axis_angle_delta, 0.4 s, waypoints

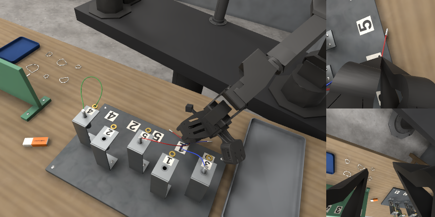R 329 -262 1051, 11 11 -99, -72 69 -1, 46. L 506 262 885, 15 -34 -93, -90 34 -27, 0. Camera 833 384 1408, -55 -34 -76, -59 80 6

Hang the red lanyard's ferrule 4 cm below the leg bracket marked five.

right position: 0.0 0.0 0.0; rotation: -0.73 -0.42 0.54 0.1
left position: -0.7 -0.6 1.9; rotation: -0.21 -0.98 -0.01 0.5; gripper: 0.0
